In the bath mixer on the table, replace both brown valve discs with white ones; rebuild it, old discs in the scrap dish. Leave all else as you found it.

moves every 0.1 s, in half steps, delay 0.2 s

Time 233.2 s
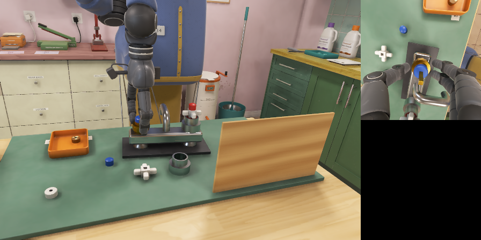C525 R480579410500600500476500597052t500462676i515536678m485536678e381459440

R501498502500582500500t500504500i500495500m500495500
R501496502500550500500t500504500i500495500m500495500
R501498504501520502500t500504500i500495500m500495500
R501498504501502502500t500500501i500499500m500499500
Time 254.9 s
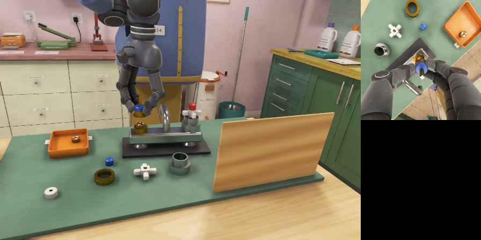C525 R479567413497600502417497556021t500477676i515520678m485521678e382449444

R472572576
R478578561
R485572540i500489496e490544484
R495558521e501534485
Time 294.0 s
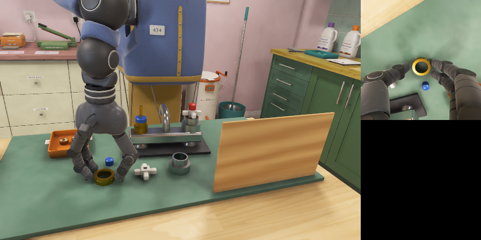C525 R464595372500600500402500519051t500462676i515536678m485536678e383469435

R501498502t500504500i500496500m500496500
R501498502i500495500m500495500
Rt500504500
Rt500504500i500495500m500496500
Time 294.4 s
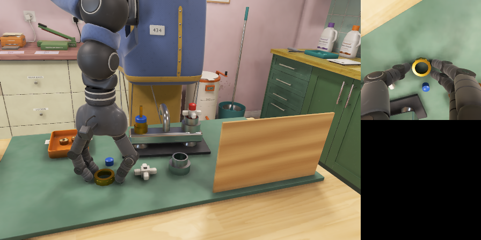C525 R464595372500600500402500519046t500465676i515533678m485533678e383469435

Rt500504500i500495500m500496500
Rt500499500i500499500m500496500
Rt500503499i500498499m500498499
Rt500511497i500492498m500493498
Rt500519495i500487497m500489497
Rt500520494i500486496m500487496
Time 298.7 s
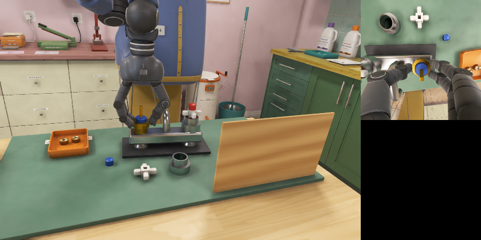C525 R480577411500600500401500489037t500469676i515529678m485529677e382454441

hold
R501496502
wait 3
R503498501
R503502501
R501504504
R501506504
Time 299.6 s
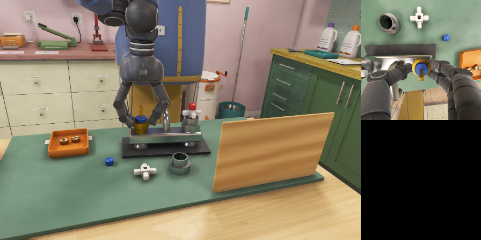C525 R480577411500600500401500489037t500469676i515529678m485529677e382454441

R501506502
R501504502
R503502503
hold
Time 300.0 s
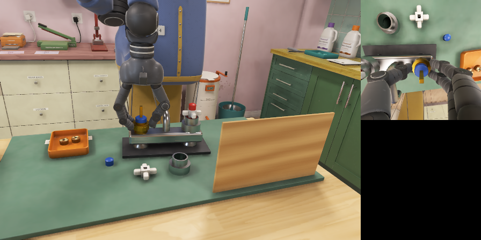C525 R480579411500600500401500489037t500469676i515529678m485529678e382455441

hold
R503500501500540500500e495510498
R503500501500580500500
R503498501500596500500
R503498501498598501500e493522492
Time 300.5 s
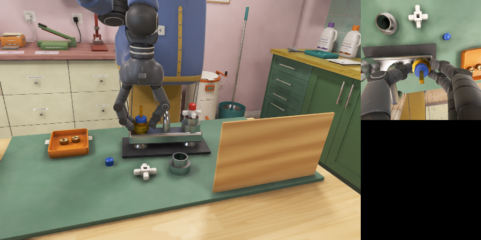C525 R480579411500600500400500508037t500469676i515529678m485529678e382457440

R503498501498600501500
R503498501500600500500e494520494
R503498501500600500500
R503498501500598500500e494520494
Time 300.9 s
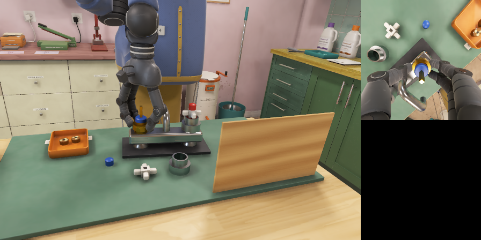C525 R480579410500600500430500572037t500469676i515530678m485529678e381461439

R503498501500598500500
R503498501500598500500e492522495
R501498502500598500500
R501498504498592501500e494516496
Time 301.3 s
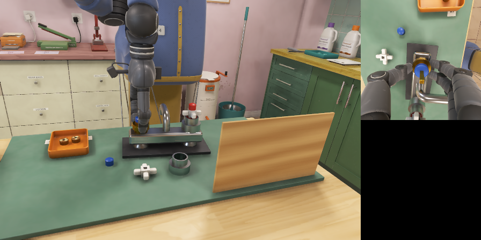C525 R480579410500600500495500600037t500469676i515530678m485529678e380464438

R503498503500558500500
R503498503500522500500
hold
hold
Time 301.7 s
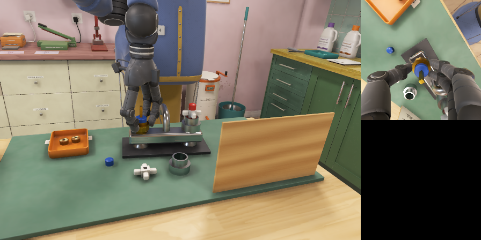C525 R480579410500600500545500589037t500469676i515529678m485528678e379466437

R503498503500496500500t500514496i500488497m500490498e501494502
R503498503500492500500t500505499i500496499m500496499e502484506
R503498503500490500500t500499500i500501500m500501500e505480507
R503498503500490500500t500498500i500502500m500502500e506480506
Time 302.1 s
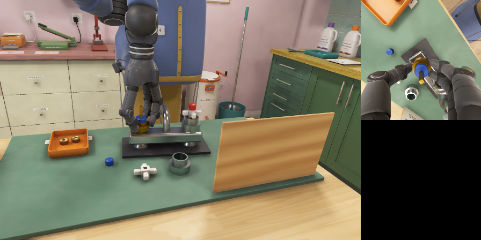C525 R480579410500600500546500589037t500469676i515530678m485529678e379465438

R503498501500490500500t500497500i500503500m500503500
R501498502500482500500t500497500i500504500m500504500
R501498502500450500500t500496500i500506500m500505500
R501496504500418500500i500504500m500504500e499488504
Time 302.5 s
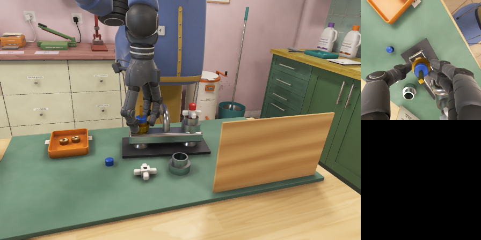C525 R480579410500600500539500592044t500465677i515532678m485531678e381461439

R501496504500404500500i500502500m500503500
R501496504500402500500e502484506
R501498502500404500500
R501496502500406500500
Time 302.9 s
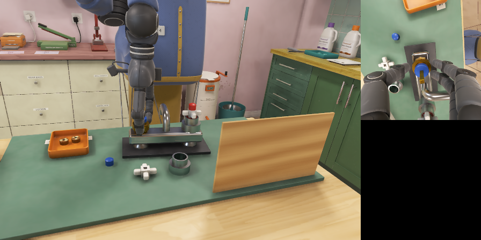C525 R480579410500600500491500600052t500462677i515537678m485536678e382458440

R501498504500408500500
R501498504500406500500
R501496504500402500500
R501496502500400500500
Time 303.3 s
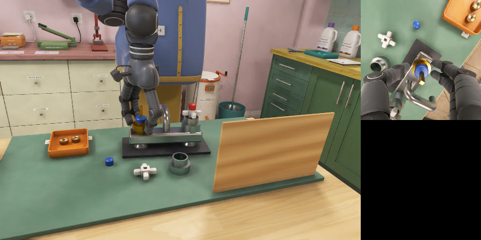C525 R480579410500600500429500570052t500462677i515537678m485536678e382456441

R501496502500402500500
R501496502500402500500e504486505
R501496504500402500500
R501498504500402500500e506482506
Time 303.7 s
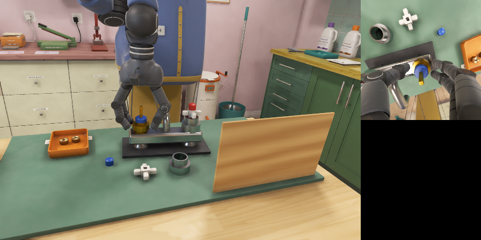C525 R480579410500600500400500496052t500462677i515537678m485536678e384452442

R501498504500402500500
R501496502500400500500t500505500i500495500m500495500
R501498502500400500500e509482507
R501496502500412500500t500505500i500495500m500495500
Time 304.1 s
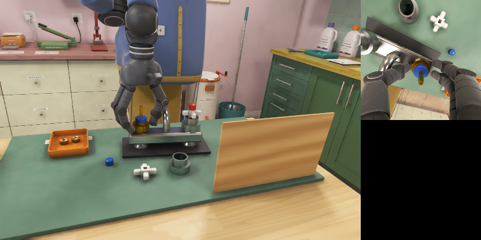C525 R480579410500600500428500431052t500462677i515537678m485536678e386448443

R501496504500444500500t500499500i500495500m500495500
R499498504500474500500t500499500i500495500m500495500
R501498502500494500500i500495500m500499500
R501498502500516500500t500503500i500499500m500499500e491520493
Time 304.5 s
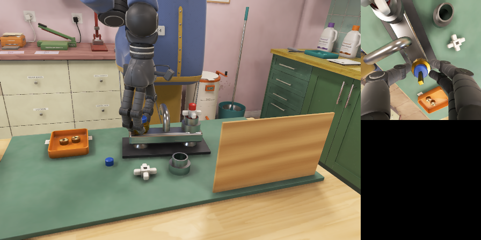C525 R480578410500600500471500404043t500466677i515531678m485531678e387445444

R503498503500552500500t500511497i500494498m500494498e477546483
R501498504500584500500t500518495i500489496m500488496
R501498502500598500500t500519494i500485495m500484495
R501496502500598500500m500485496
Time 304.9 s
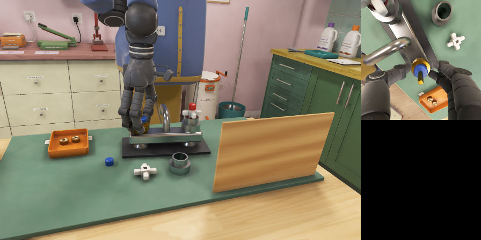C525 R480579410500600500451500413039t500467676i515528678m485529678e384451442

R501496504500598500500t500519494i500485496m500485496e491524493
R501496504498598501500
R503496503498598501500e495516493
R503496503500594500500e501504497
